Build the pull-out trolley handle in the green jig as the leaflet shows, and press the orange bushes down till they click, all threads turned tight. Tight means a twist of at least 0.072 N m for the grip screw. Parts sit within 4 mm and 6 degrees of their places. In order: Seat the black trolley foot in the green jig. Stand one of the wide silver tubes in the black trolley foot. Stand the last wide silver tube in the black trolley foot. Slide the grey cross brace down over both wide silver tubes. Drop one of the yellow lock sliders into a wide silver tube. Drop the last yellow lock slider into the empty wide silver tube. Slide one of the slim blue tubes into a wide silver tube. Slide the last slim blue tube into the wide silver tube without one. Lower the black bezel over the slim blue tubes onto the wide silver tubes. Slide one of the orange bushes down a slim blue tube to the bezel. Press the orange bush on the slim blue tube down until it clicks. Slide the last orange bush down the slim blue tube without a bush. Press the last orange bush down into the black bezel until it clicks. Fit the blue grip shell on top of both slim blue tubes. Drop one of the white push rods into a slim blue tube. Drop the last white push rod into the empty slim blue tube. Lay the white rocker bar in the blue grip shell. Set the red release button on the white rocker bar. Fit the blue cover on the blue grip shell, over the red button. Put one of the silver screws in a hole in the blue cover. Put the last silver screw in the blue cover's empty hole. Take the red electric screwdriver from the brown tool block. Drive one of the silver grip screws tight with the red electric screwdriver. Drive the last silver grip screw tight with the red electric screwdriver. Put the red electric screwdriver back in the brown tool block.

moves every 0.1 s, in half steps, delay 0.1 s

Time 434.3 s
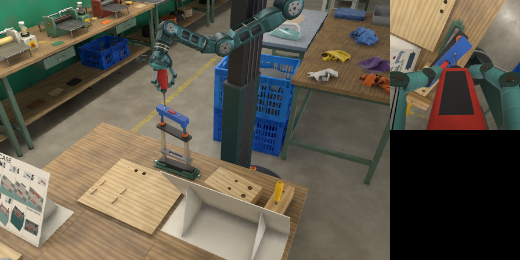C536 R458666573501600501549499587041t500471652i526515652m476514651e525633605

Rt501537478i459465465m536483475
Rt501537478i459465465m536483475
Rt501537478i459465465m536483475
Rt501537479i459465465m536483476
Rt501537478i459465464m536483475
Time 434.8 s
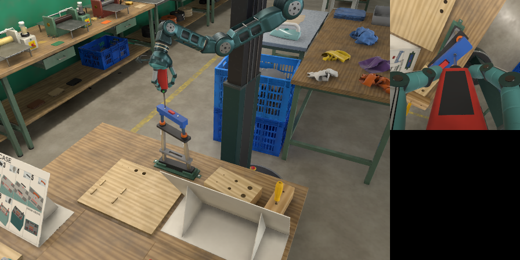C536 R458666573501600502549498587041t500471652i526515652m476514651e525633605

Rt501537478i459465464m536483475
Rt501537478i459465464m536483475
Rt501537478i459465464m536483475
Rt501537479i459465464m536483476
Rt501537479i458465464m536483476
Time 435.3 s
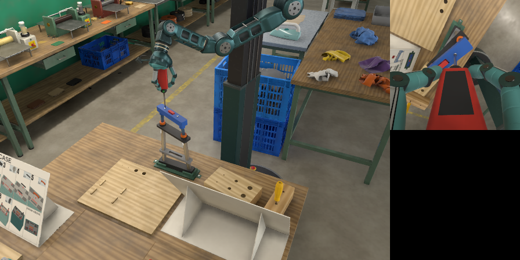C536 R458666573501600502548498588041t500471652i526515652m476514651e525633605

Rt501537479i458465464m536483476
Rt501537479i458465464m536483476
Rt501537478i459465464m536483475
Rt501537478i459465464m536483475
Rt501537478i459465464m536483475
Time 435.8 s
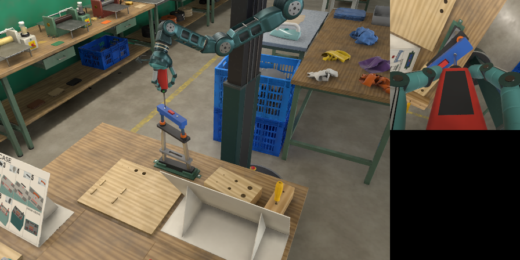C536 R458666573501600502548498588041t500471652i526515652m476514651e525633605

Rt501537479i459465465m536483476
Rt501537478i459465465m536483475
Rt501537478i459465465m536483475
Rt501537478i460465465m536483475
Rt501537478i459465465m536483475
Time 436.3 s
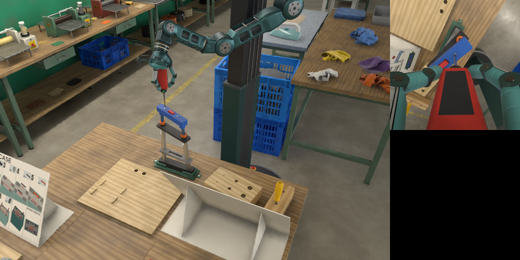C536 R458666573501600501549498587041t500471652i526515652m476514651e525633605

R500504500498500499500t501537478i459465465m536483475
R500500500498496499500t501537479i459465465m536483476
R498498499498486499500t501537478i459465464m536483475
R499498497500478500500t501537478i459465464m536483475
R501498498499470502500t501538478i460465466m536483476
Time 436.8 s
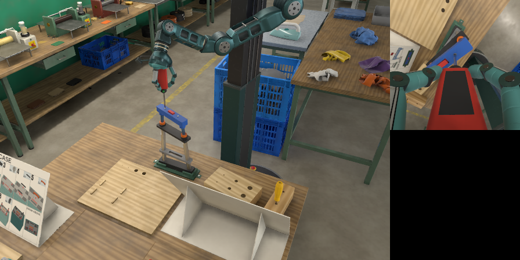C536 R458666573501600501542498591041t500471652i526515652m476514651e525632605

R500498500497466501500t501537478i460465465m536483475
R500500500498464499500t501537478i460465465m536483475
R500498500498464499500t501538477i460465465m536483475
R500498500500466500500t501538477i460465465m536483475
R500498500500472500500t501537478i460465466m536483476
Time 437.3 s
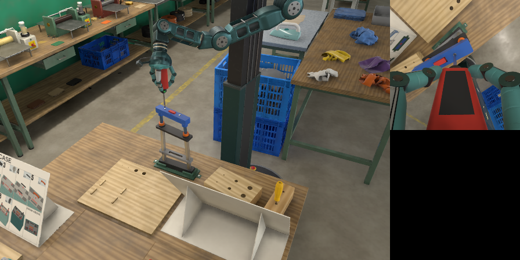C536 R458666573500600501512499599041t500471652i526515652m476514651e522626606

R500498500500480500500t501537478i460465466m536483475
R502498501500486500500t501538478i460465466m536483476
R501498503500490500500t501538477i459465465m536483475
R501498503500494500500t501538478i460465466m536483476
R499498502t501537478i460465466m536483475
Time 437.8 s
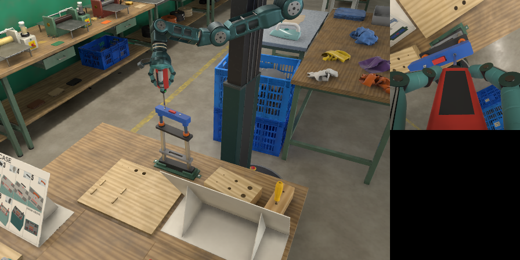C536 R458666573500600501496499600041t500471652i526515652m476514651e520621606

Rt501537478i460465466m536483475
Rt501538477i460465465m536483475
Rt501538477i459465465m536483475
R502498501500496500500t501538478i460465466m536483476
R502498501500484500500t501537478i460465466m536483475
R500498500500474500500t501537478i460465466m536483475
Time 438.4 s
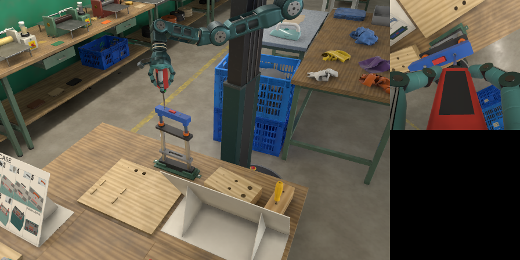C536 R458666573500600501495499600041t500471652i526515652m476514651e520620606

R500498500500478500500t501538477i460465465m536483475
R500498500500492500500t501538477i459465465m536484475
R502498501500508500500t501537478i460465466m536484476
R502498501500518500500t501537478i460465466m536484475
R502496501500514500500t501538478i460465466m536484476
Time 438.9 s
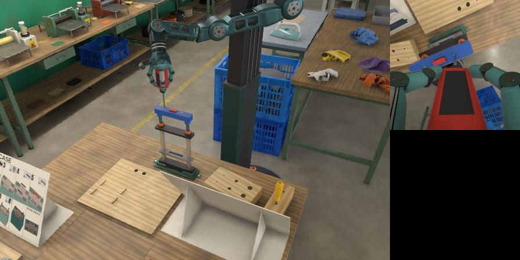C536 R458666573500600501484499599041t500471652i526515652m476514651e519616606

Rt501538478i459465465m536484475
R500492500t501538478i460465465m536484475
R500490500t501537478i460465466m536484475
R500486500t501537478i460465466m536484475
R502488501t501538477i460465465m536484475
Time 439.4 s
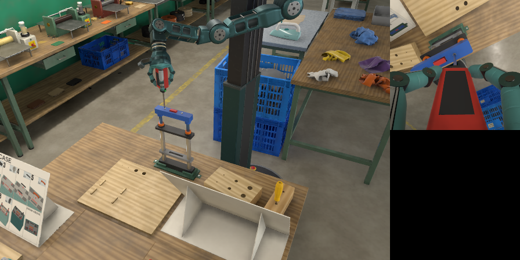C536 R458665573500600501490499600041t500471652i526515652m476514651e519618606

Rt501538477i459465465m536484475
Rt501538478i460465466m536484476
Rt501537478i460465466m536484475
Rt501537478i460465466m536484475
Rt501538477i460465465m536484475
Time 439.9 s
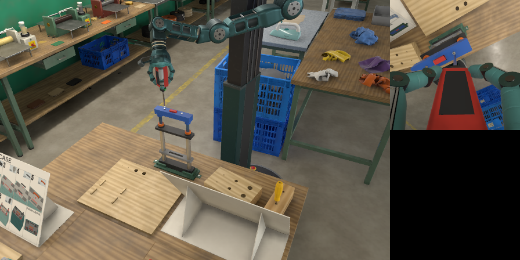C536 R458664573500600501490499600041t500471652i526515652m476514651e519618606

Rt501538477i459465465m536484475
Rt501538478i460465465m536484475
Rt501537478i460465466m536484475
Rt501537478i460465466m536484475
Rt501538477i460465465m536484475
R503490499t501538477i459465465m536484475
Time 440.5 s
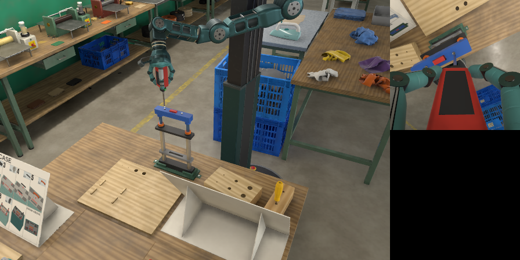C536 R458664573500600501490499600041t500471652i526515652m476514651e519618606

R508476497t501538478i460465465m536484475
R523466486t501537478i460465466m536484475
R554470471t501537478i460465466m536484475
R582480455500496500500t501538478i460465466m536484475
R598496448t501538477i460465465m536484475
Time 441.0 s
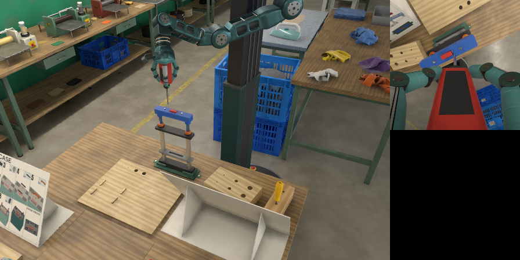C536 R465659569500600501490499600041t500471652i526515652m476514651e521623604

R601506447500496500500t501537478i460465465m536484475
R601516447498496499500t501537478i460465466m536484475
R597520446498496499500t501537478i460465466m536484475
R596524447498496499500t501538477i460465465m536484475
R595528449496496500500t501538477i460465465m536484475
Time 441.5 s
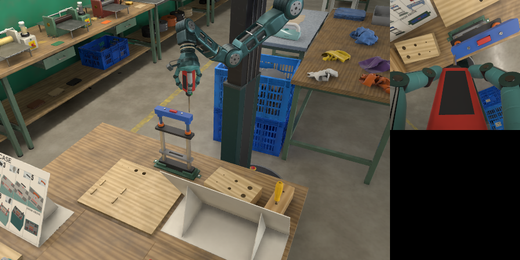C536 R490662555499600500486500599041t500471652i526515652m476514651e534643596

R598532453496496498500t501537478i460465466m536484475
R598536459501494498500t501537478i460465466m536484475
R597540465503492497500t501538478i460465465m536484475
R598546470503492497500t501538477i460465465m536484475
R597548472503492497500t501538478i460465466m536484475
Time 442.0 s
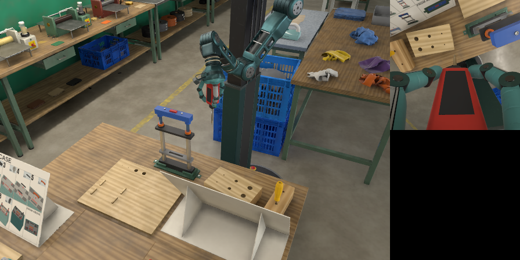C536 R515672544499600500481500598041t500471652i526515652m476514651e550657591

R592550472503492499500t501537478i460465466m536484475
R591552469501492498500t501537478i460465466m536484475
R589556468501494498500t501538478i460465465m536484475
R586558467500494500500t501538477i459465465m536484475
R584560466500492500500t501538477i460465465m536484475
